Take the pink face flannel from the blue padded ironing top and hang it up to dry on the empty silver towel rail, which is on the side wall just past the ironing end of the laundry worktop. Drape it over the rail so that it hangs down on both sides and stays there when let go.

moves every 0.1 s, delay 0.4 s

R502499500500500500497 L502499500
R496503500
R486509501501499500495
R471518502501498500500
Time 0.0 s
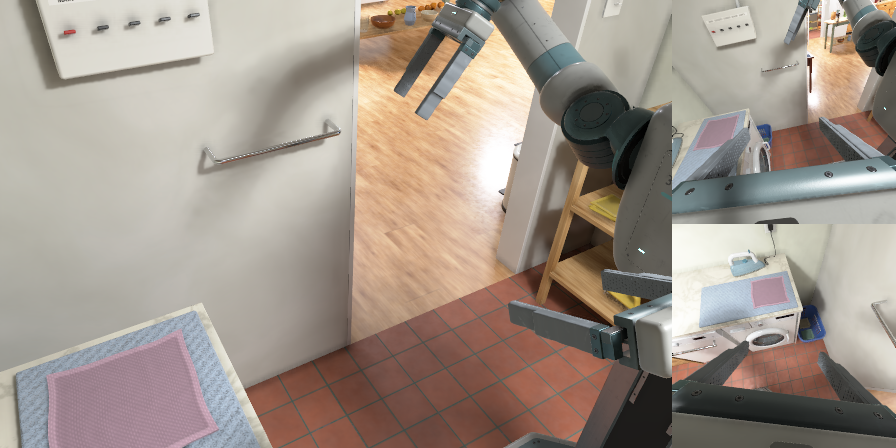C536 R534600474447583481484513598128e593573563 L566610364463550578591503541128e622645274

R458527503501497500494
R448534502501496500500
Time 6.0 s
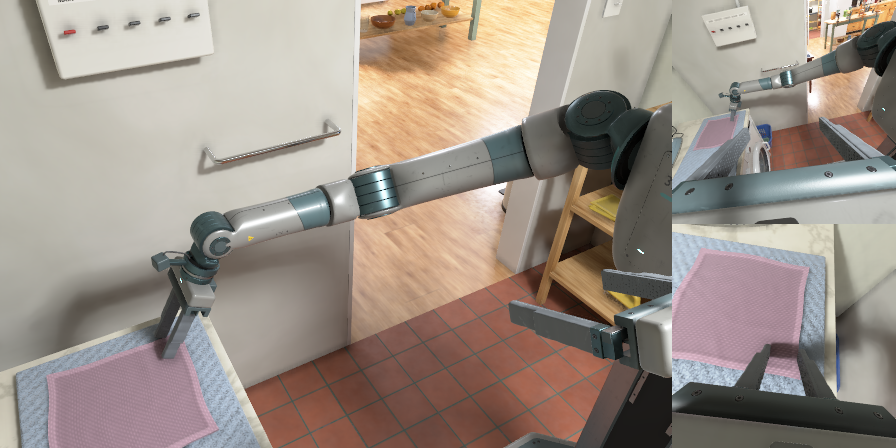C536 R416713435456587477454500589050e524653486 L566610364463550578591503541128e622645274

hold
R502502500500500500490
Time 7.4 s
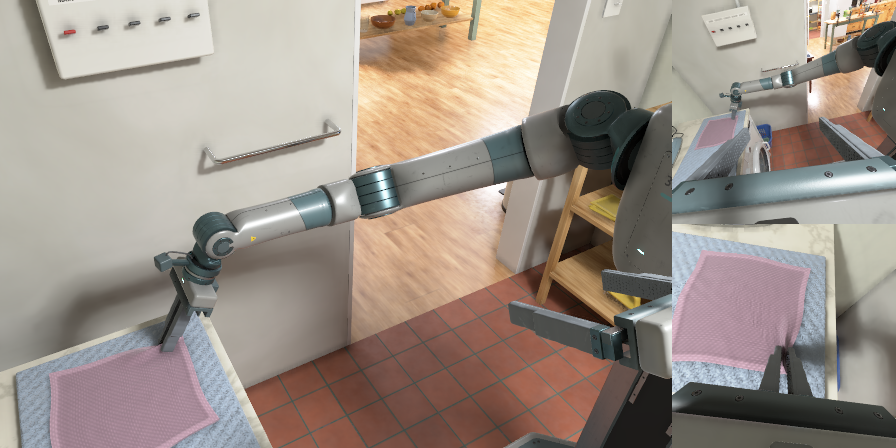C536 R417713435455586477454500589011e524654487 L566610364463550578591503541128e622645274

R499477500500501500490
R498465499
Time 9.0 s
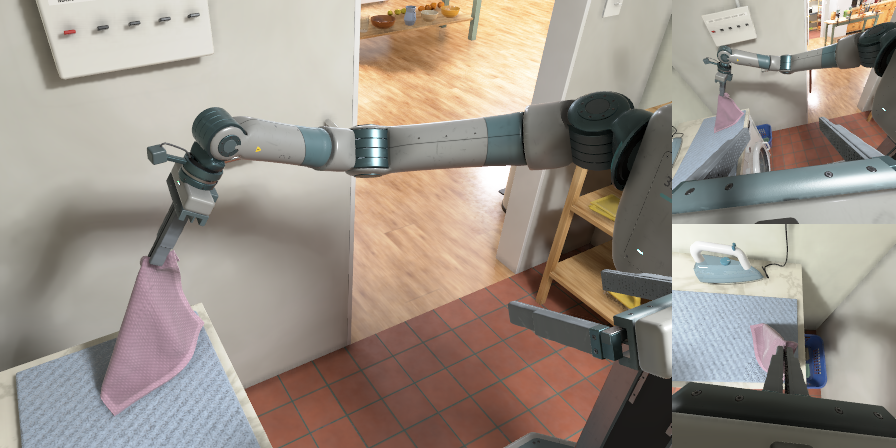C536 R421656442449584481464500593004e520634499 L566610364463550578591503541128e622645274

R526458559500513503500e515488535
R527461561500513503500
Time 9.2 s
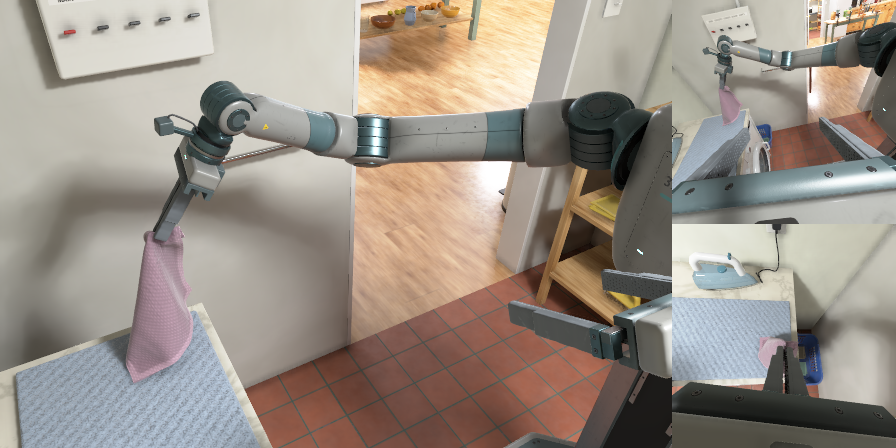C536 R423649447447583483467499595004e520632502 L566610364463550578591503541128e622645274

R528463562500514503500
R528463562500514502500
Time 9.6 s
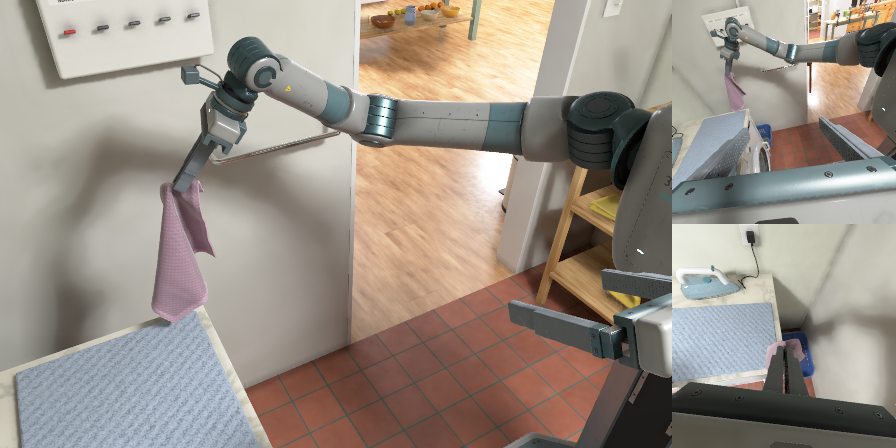C536 R431634464442581489480499598004e525627514 L566610364463550578591503541128e622645274

R529463562500513503500
R529463562500513503500
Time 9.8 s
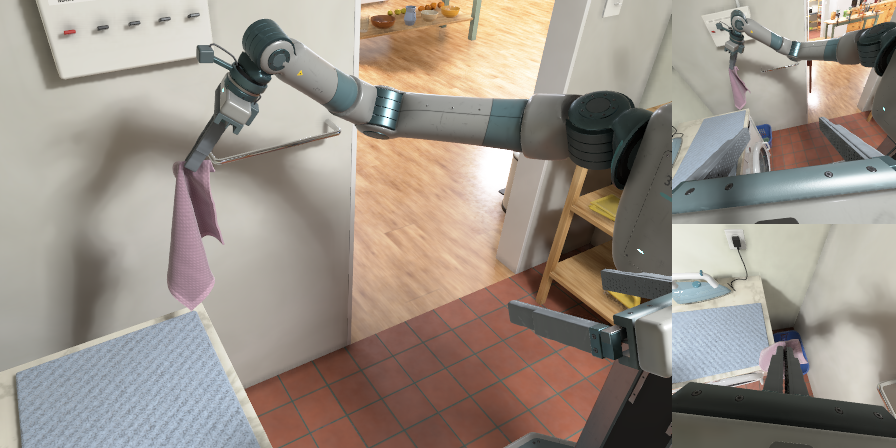C536 R435629474440580493487499599004e528625520 L566610364463550578591503541128e622645274

R529463562500513503500
R529462561500513503500
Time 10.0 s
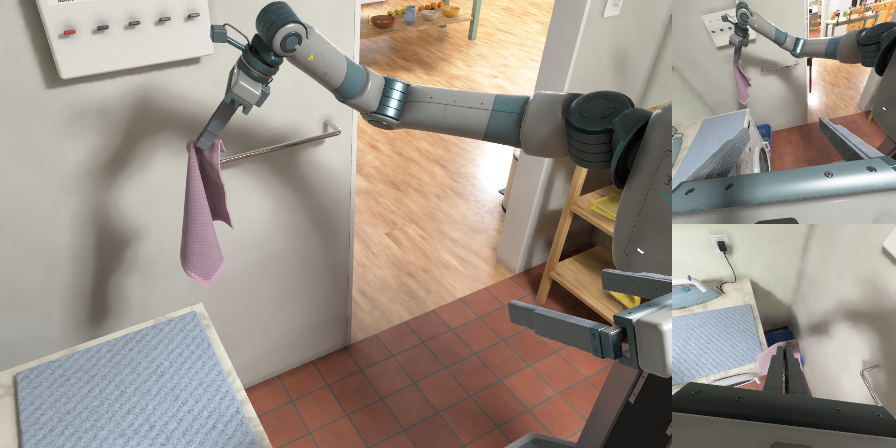C536 R439623484439579498495499600004e532622526 L566610364463550578591503541128e622645274

R529463561500513503500
R528463559500513503500
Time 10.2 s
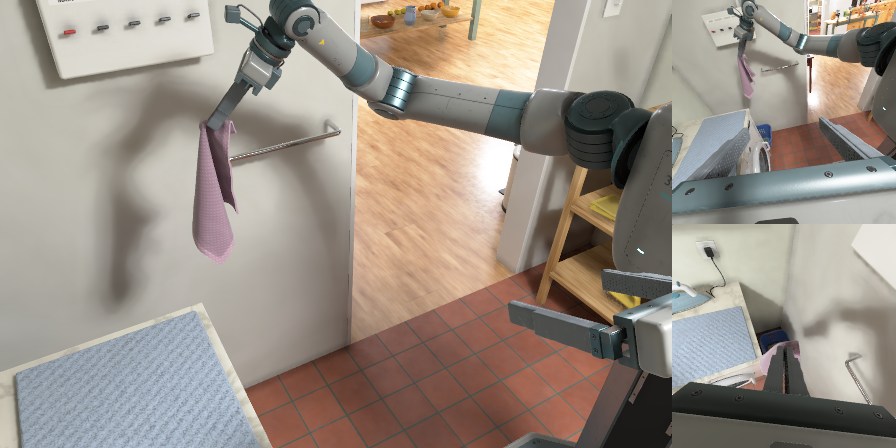C536 R445616496437578503503499600004e538617535 L566610364463550578591503541128e622645274

R526466556500512503500
R522472547500510502500
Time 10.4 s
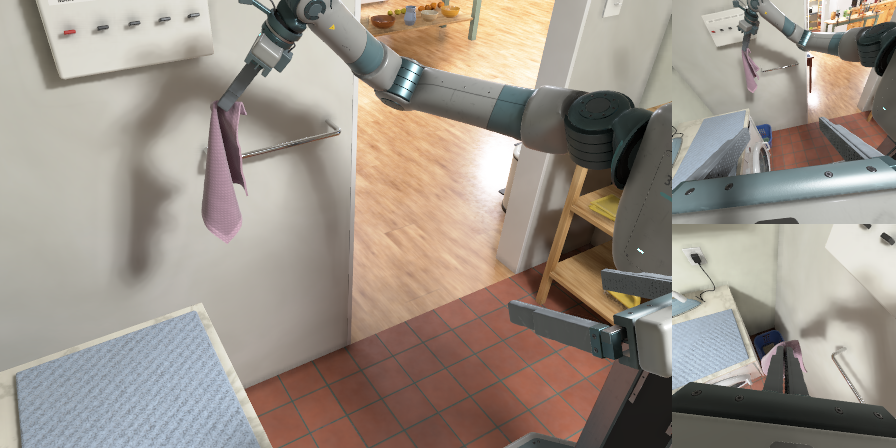C536 R449610506436577507510499599004e543614540 L566610364463550578591503541128e622645274

R518478536500508502500
R512486521
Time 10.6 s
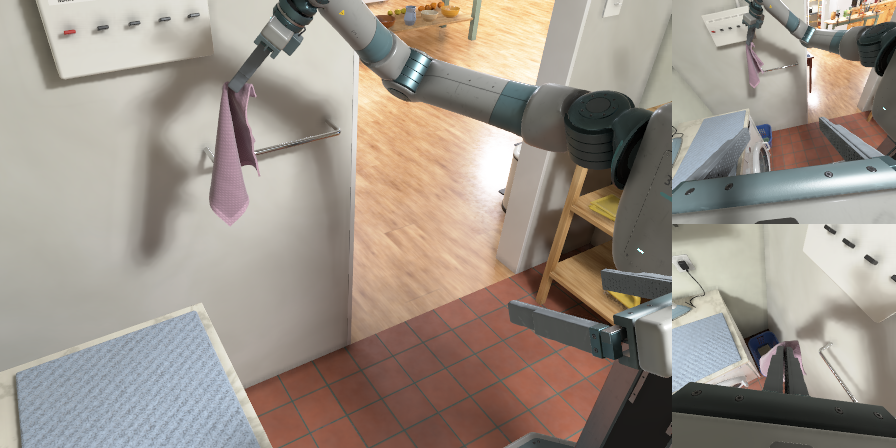C536 R452606513436576510515500599004e545612543 L566610364463550578591503541128e622645274

R507492511
R503496503501502500500
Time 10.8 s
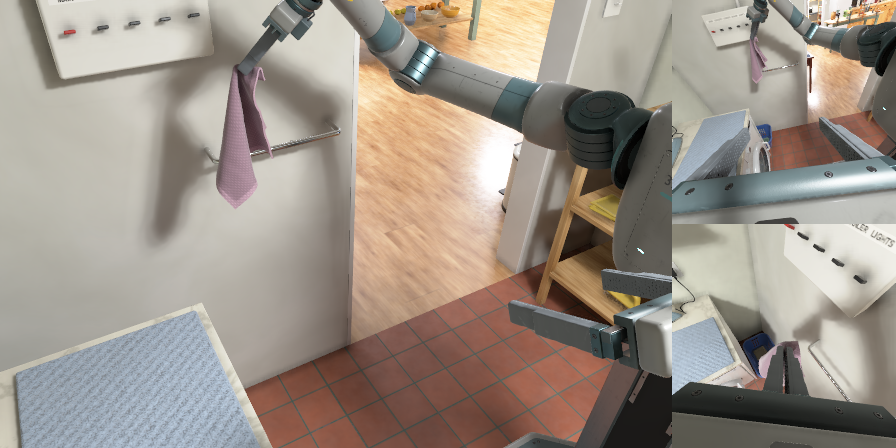C536 R457600524435575515523500597004e551608548 L566610364463550578591503541128e622645274

R502498501
hold
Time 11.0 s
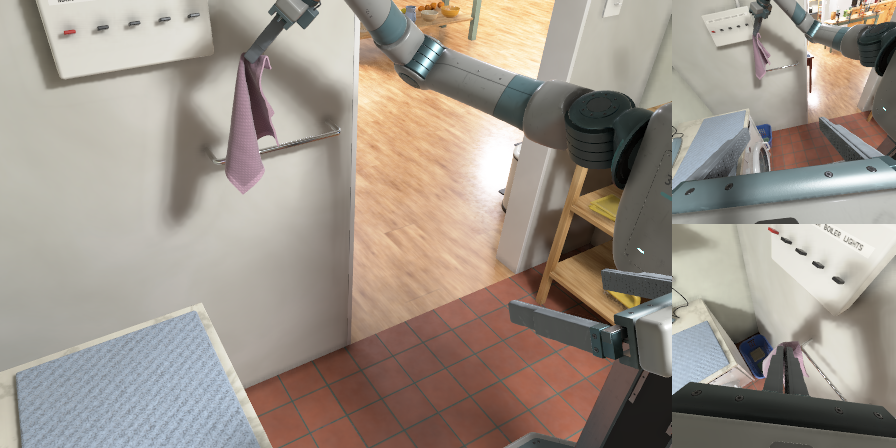C536 R459597528435574517525500597004e552607549 L566610364463550578591503541128e622645274

hold
hold
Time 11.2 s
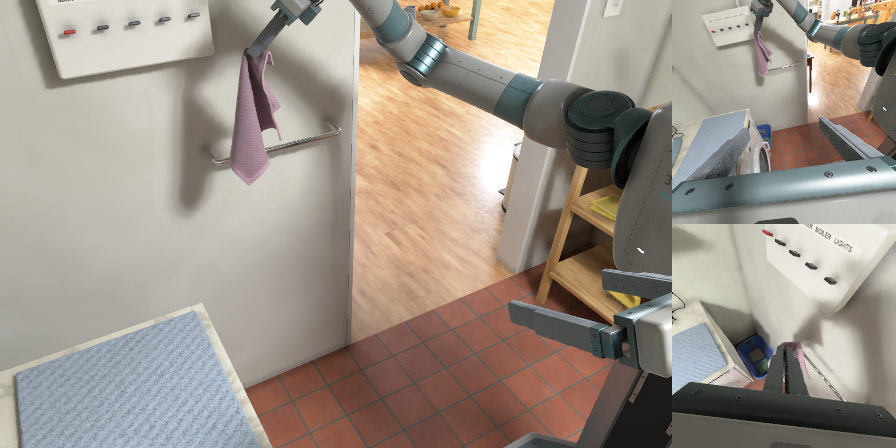C536 R460596529436574518527500596004e553607550 L566610364463550578591503541128e622645274

hold
hold
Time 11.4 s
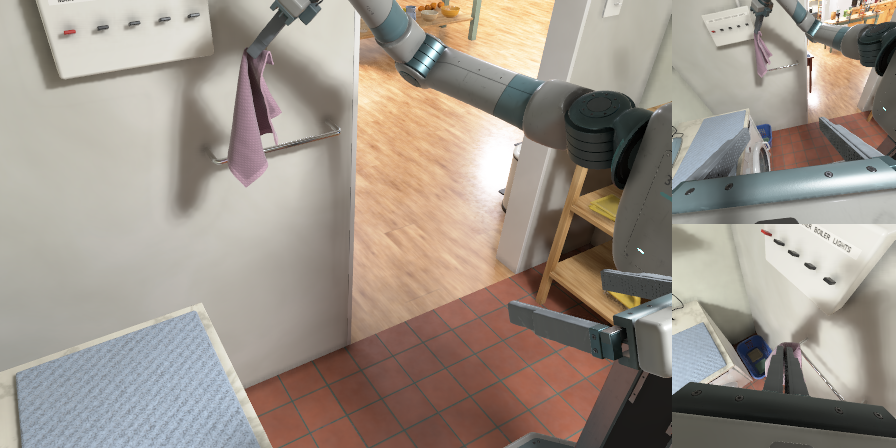C536 R459597529436574519527500596004e552607549 L566610364463550578591503541128e622645274

hold
hold
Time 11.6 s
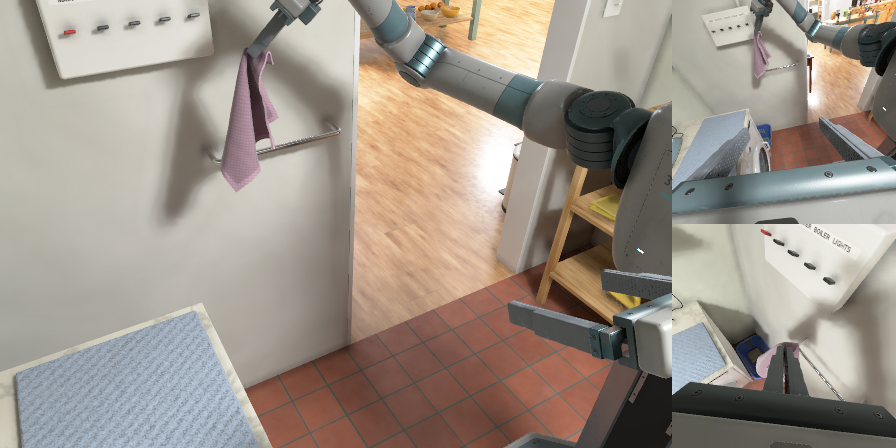C536 R459597529436574519527500596004e552607549 L566610364463550578591503541128e622645274

hold
hold
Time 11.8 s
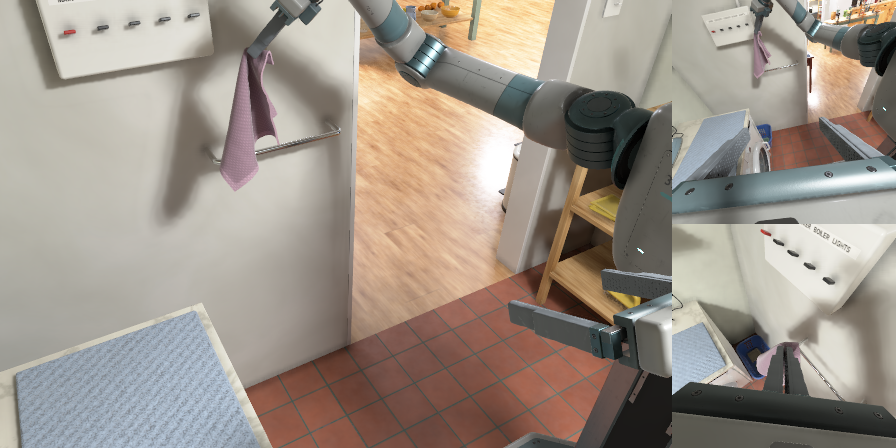C536 R460596529436574519527500596004e552607549 L566610364463550578591503541128e622645274

hold
hold
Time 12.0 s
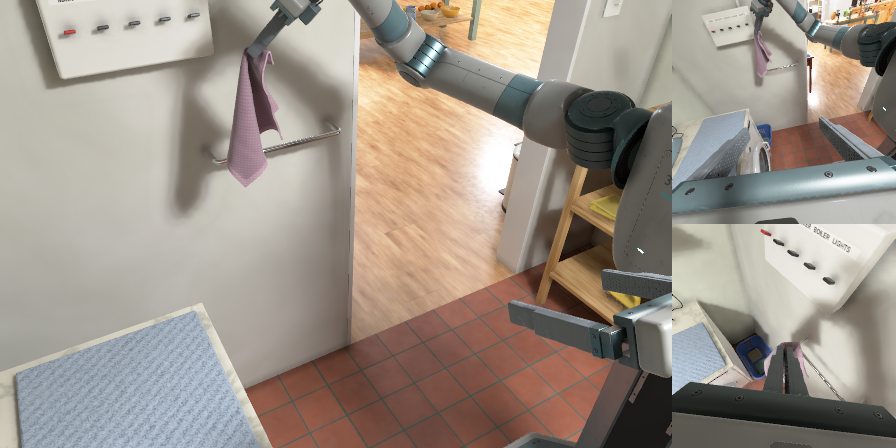C536 R459597529436574519527500596004e552607549 L566610364463550578591503541128e622645274

hold
hold
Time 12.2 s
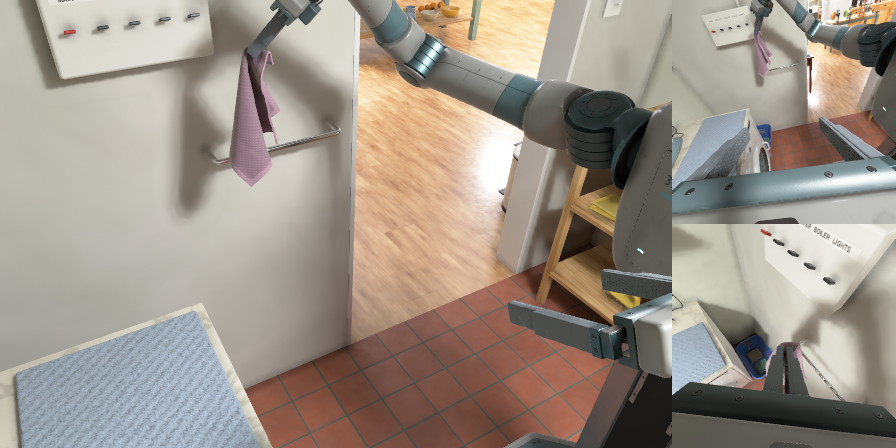C536 R459597529436574519527500596004e552607549 L566610364463550578591503541128e622645274

hold
hold
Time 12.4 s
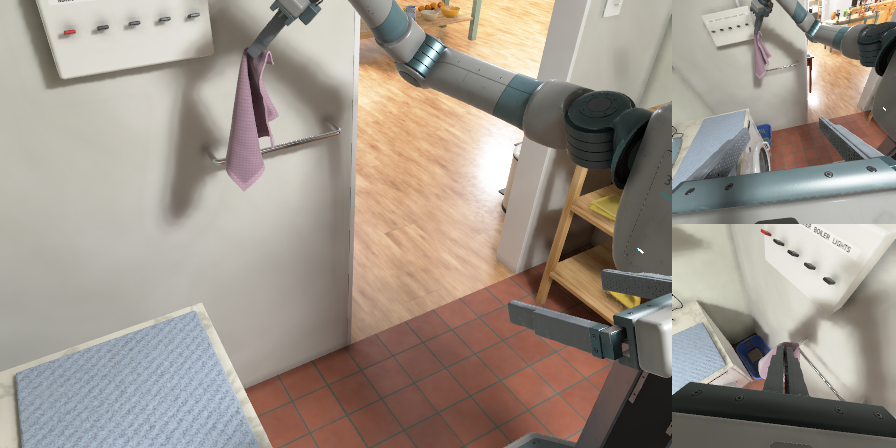C536 R459597529436574519527500596004e552607549 L566610364463550578591503541128e622645274

hold
hold
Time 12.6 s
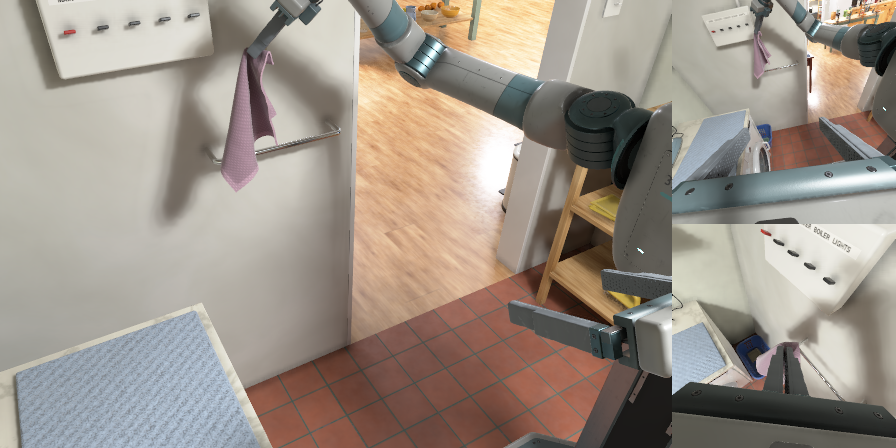C536 R459597529436574519527500596004e552607549 L566610364463550578591503541128e622645274

hold
hold
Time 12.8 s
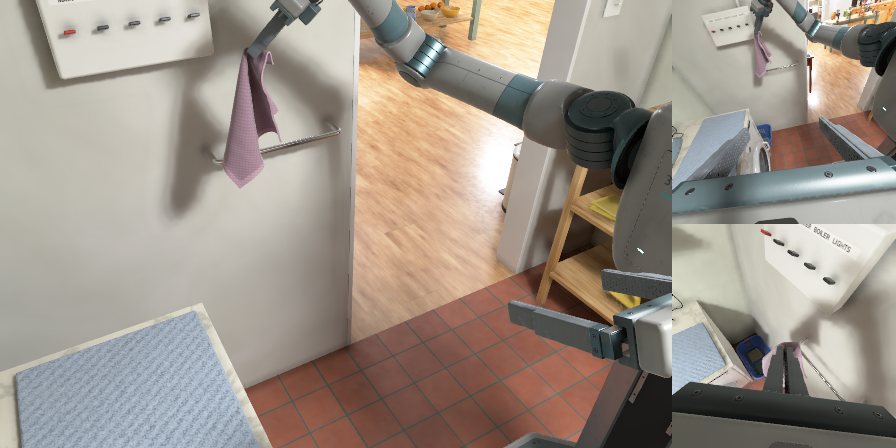C536 R459597529436574519527500596004e552607549 L566610364463550578591503541128e622645274

hold
hold
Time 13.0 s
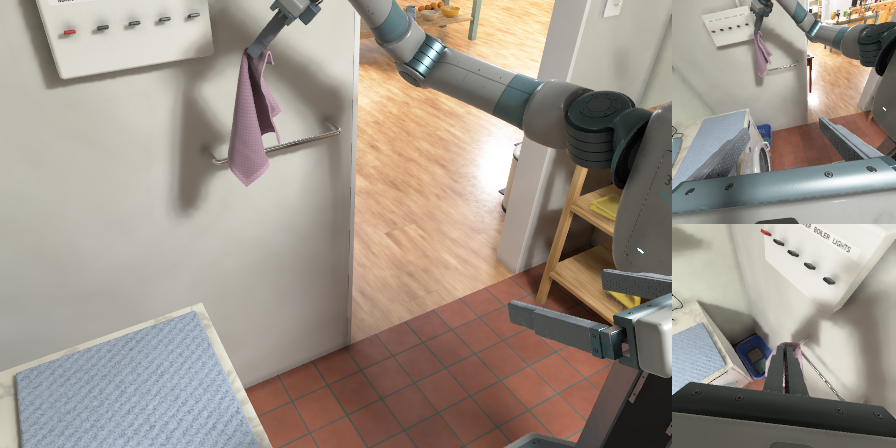C536 R459597529436574519527500596004e552607549 L566610364463550578591503541128e622645274

hold
hold
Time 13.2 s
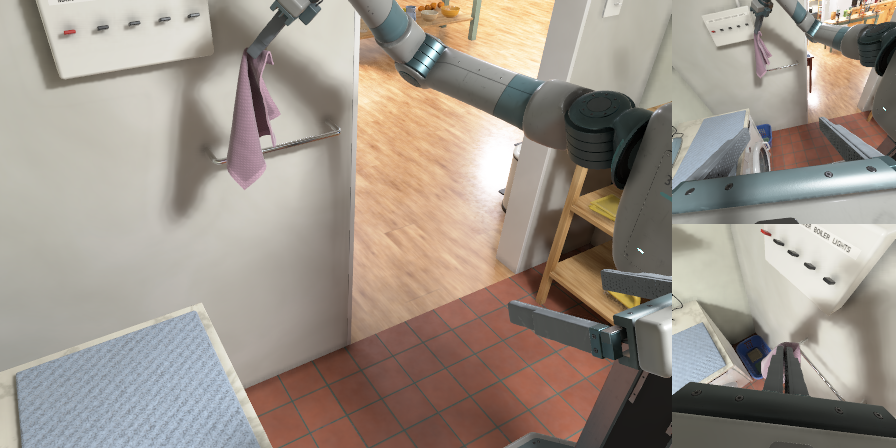C536 R459597529436574519527500596004e552607549 L566610364463550578591503541128e622645274

hold
hold
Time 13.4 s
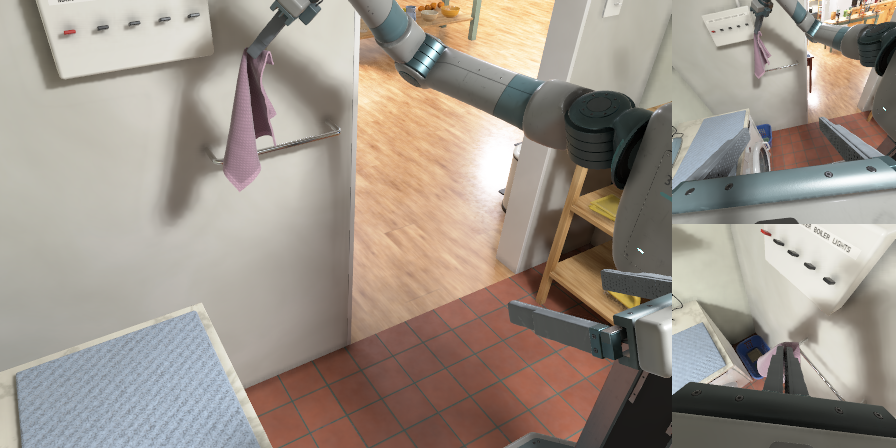C536 R459597529436574519527500596004e552607549 L566610364463550578591503541128e622645274

hold
hold
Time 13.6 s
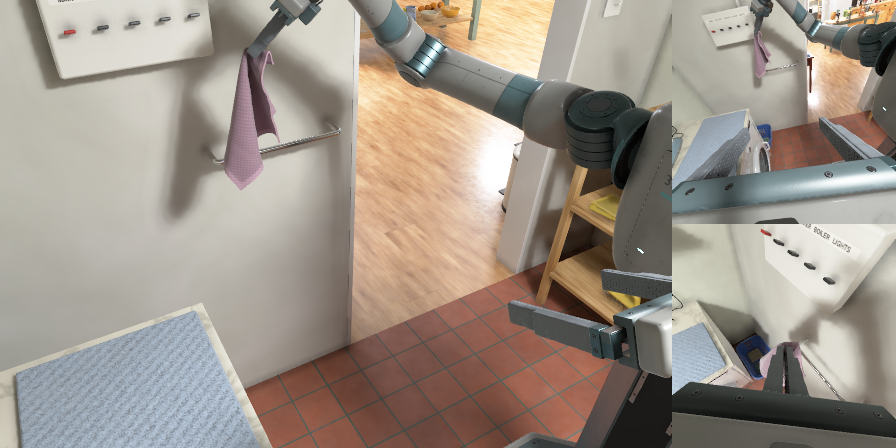C536 R459597529436574519527500596004e552607549 L566610364463550578591503541128e622645274

hold
hold
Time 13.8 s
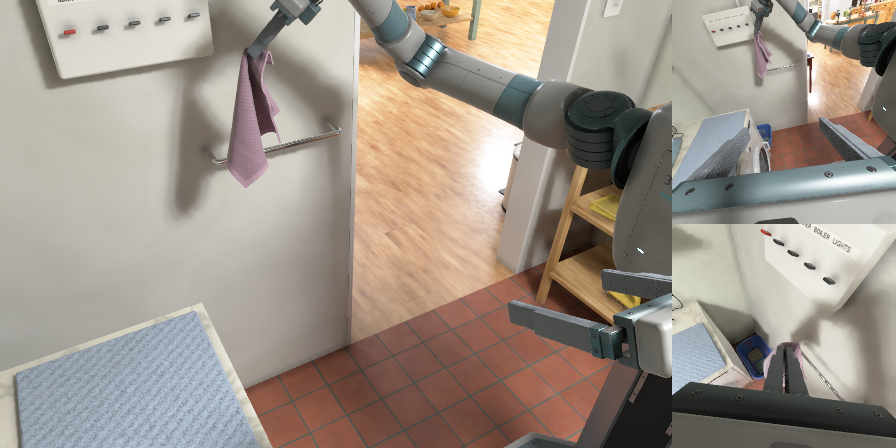C536 R459597529436574519527500596004e552607549 L566610364463550578591503541128e622645274

hold
hold
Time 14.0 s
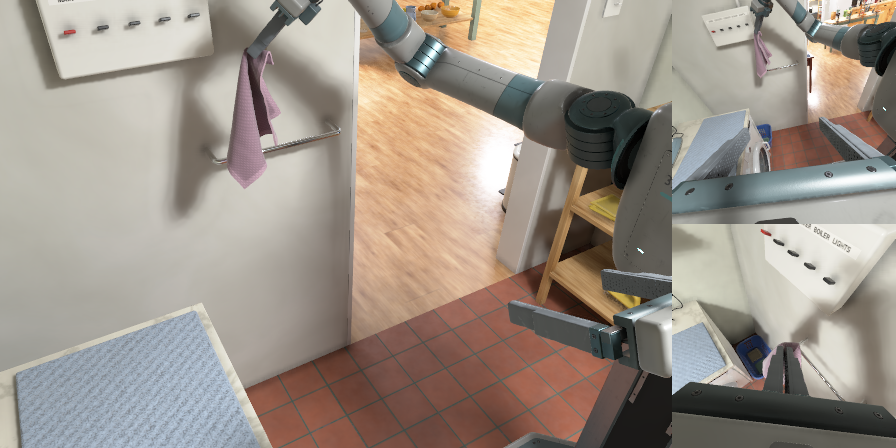C536 R459597529436574519527500596004e552607549 L566610364463550578591503541128e622645274

hold
hold
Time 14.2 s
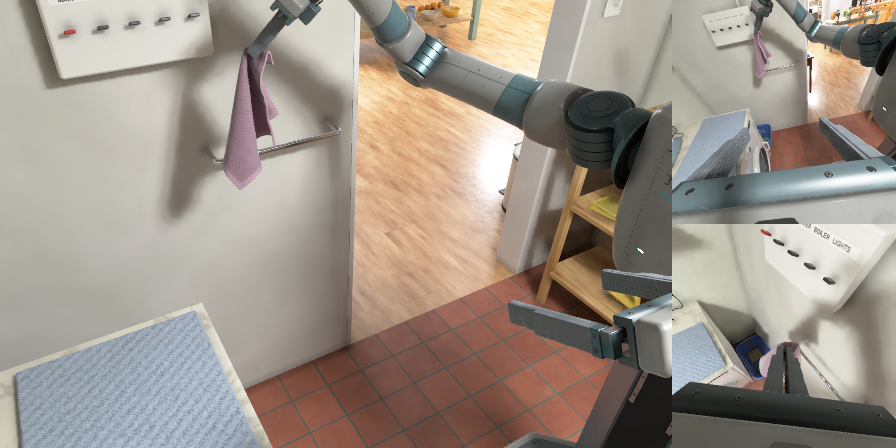C536 R459597529436574519527500596004e552607549 L566610364463550578591503541128e622645274

hold
hold
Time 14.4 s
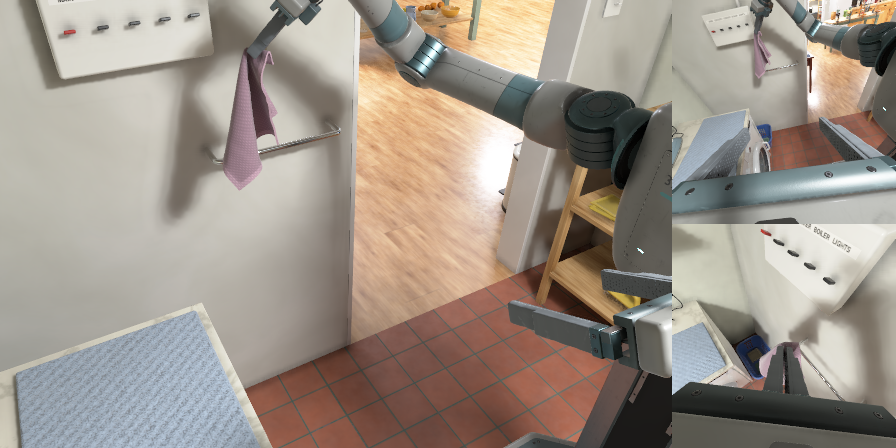C536 R459597529436574519527500596004e552607549 L566610364463550578591503541128e622645274

hold
hold
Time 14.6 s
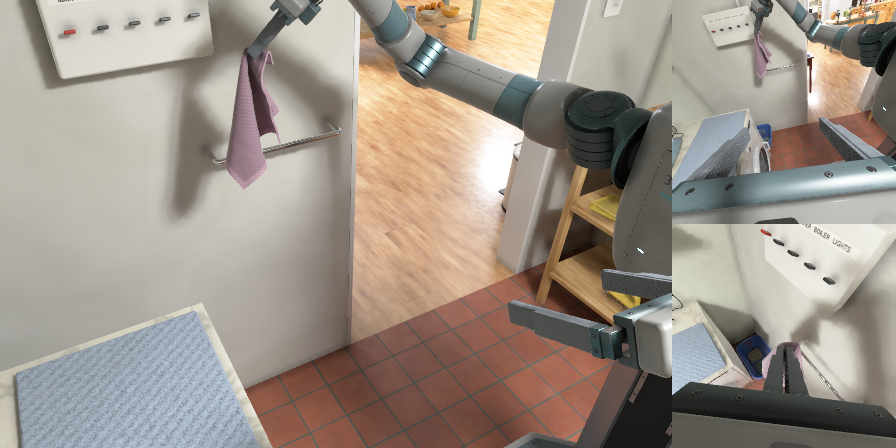C536 R459597529436574519527500596004e552607549 L566610364463550578591503541128e622645274

hold
hold
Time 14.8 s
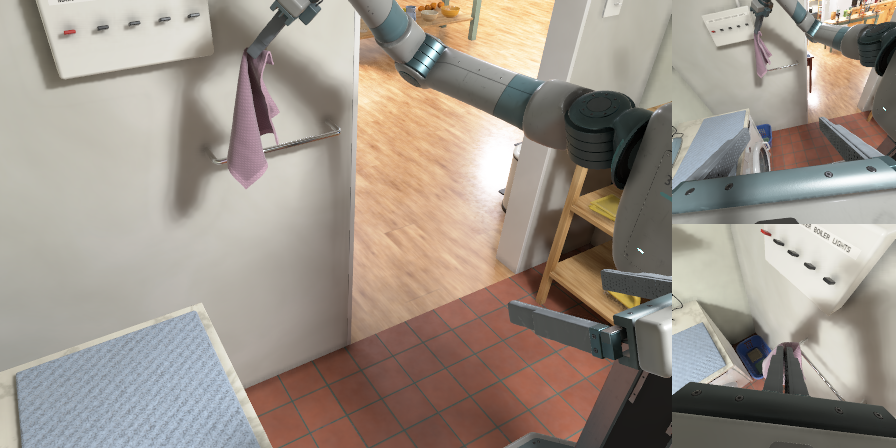C536 R459597529436574519527500596004e552607549 L566610364463550578591503541128e622645274

hold
hold
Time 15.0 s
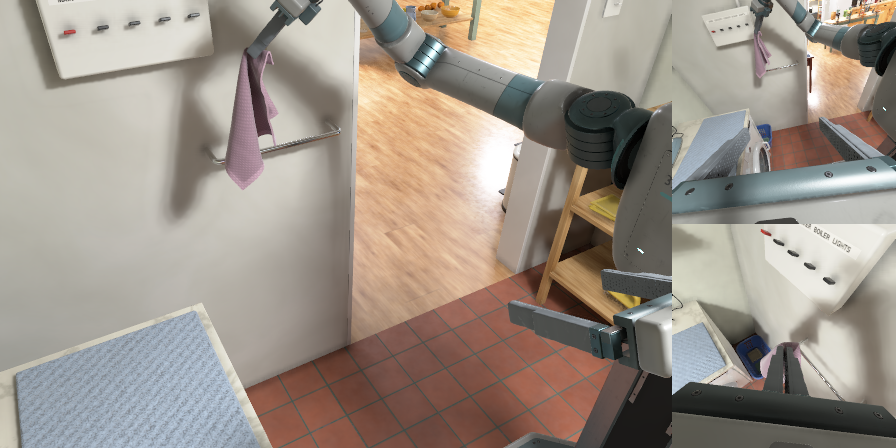C536 R459597529436574519527500596004e552607549 L566610364463550578591503541128e622645274

hold
hold
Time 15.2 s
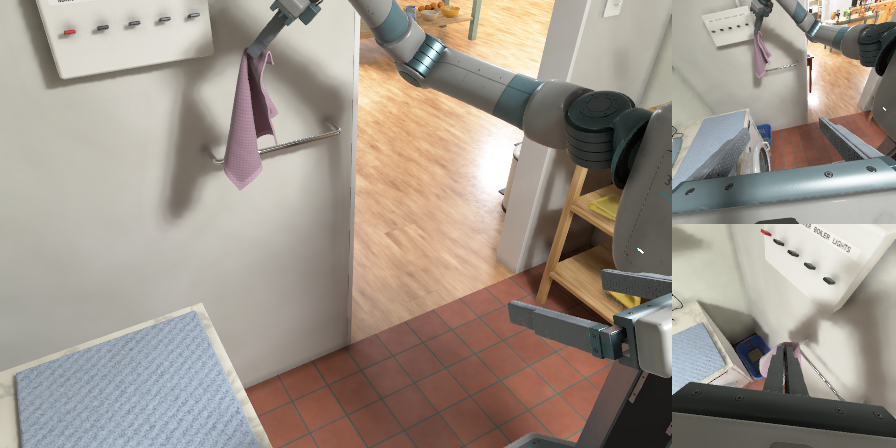C536 R459597529436574519527500596004e552607549 L566610364463550578591503541128e622645274

hold
hold
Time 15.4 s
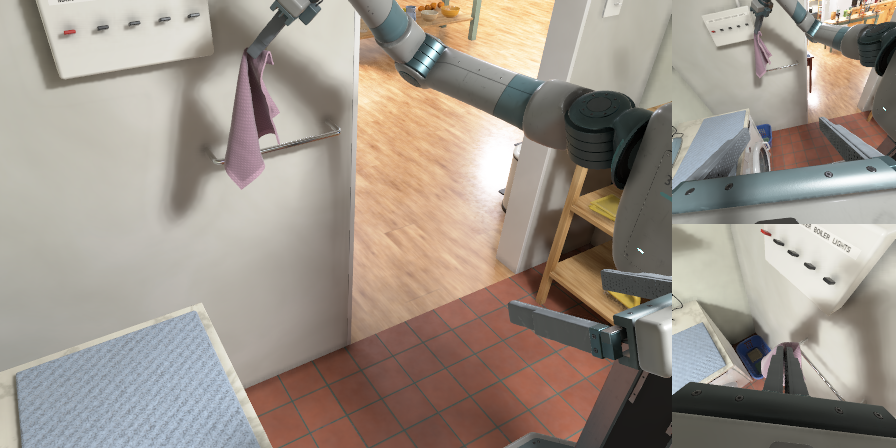C536 R459597529436574519527500596004e552607549 L566610364463550578591503541128e622645274

hold
hold
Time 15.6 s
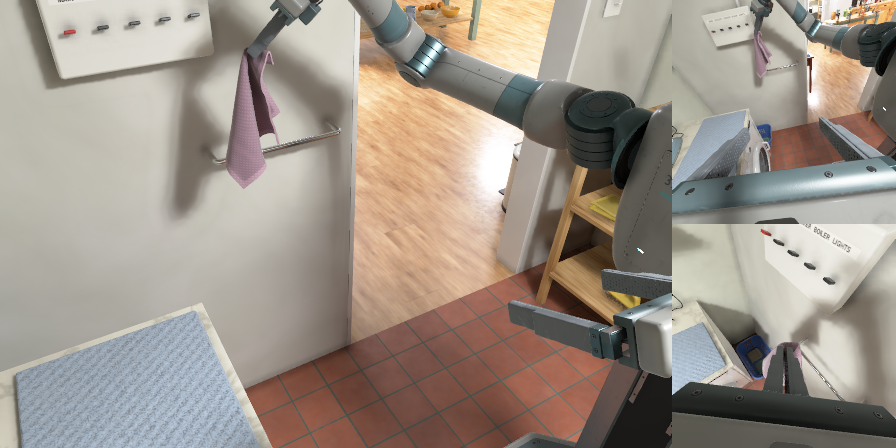C536 R459597529436574519527500596004e552607549 L566610364463550578591503541128e622645274

hold
hold
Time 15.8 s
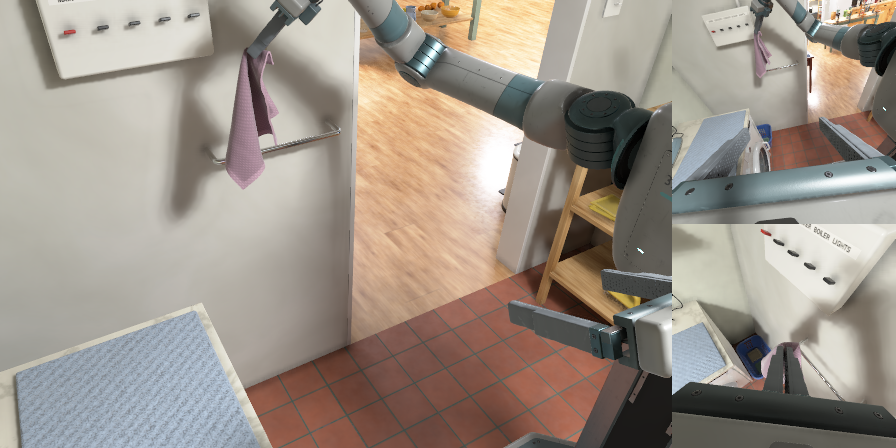C536 R459597529436574519527500596004e552607549 L566610364463550578591503541128e622645274

hold
hold
